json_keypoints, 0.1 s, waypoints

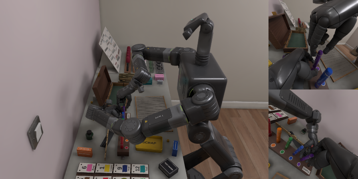R 382 -59 150, 0 1 -100, 99 11 0, 12, tips 15 28 125, 15 67 126, 6 43 74, -10 40 66, -22 39 60. L 385 -59 71, -74 -1 -67, -1 100 0, 11, tips 15 -29 124, 15 -66 125, 7 -44 74, -10 -40 66, -21 -39 59. Base. Camera 310 999 980, 1 -83 -56, -100 -2 2
{"right": {"points": [381.4, -59.6, 269.6, 365.7, -60.6, 149.5, 397.5, -57.0, 149.6], "thumb": [14.9, 28.3, 124.6], "index": [14.5, 67.2, 126.2], "middle": [6.4, 43.5, 74.1], "ring": [-9.9, 40.4, 65.8], "little": [-21.5, 39.3, 59.8]}, "left": {"points": [474.6, -57.7, 151.3, 385.1, -43.6, 71.1, 385.5, -74.8, 71.3], "thumb": [14.9, -28.7, 123.9], "index": [15.3, -66.2, 124.9], "middle": [6.7, -43.7, 74.2], "ring": [-10.1, -40.1, 65.7], "little": [-21.1, -39.3, 59.4]}, "base": [0.0, 0.0, 0.000]}

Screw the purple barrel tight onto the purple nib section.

{"right": {"points": [381.9, -59.4, 269.6, 368.0, -60.7, 149.7, 395.0, -57.6, 149.6], "thumb": [14.9, 33.3, 124.6], "index": [15.5, 59.2, 126.2], "middle": [6.3, 43.6, 73.5], "ring": [-9.9, 40.4, 66.0], "little": [-20.9, 39.0, 58.9]}, "left": {"points": [474.3, -59.0, 151.9, 385.1, -44.6, 71.7, 385.2, -73.4, 71.5], "thumb": [14.9, -31.7, 124.9], "index": [15.3, -63.2, 125.9], "middle": [6.6, -43.3, 73.7], "ring": [-10.1, -40.0, 65.7], "little": [-21.5, -39.6, 59.5]}}
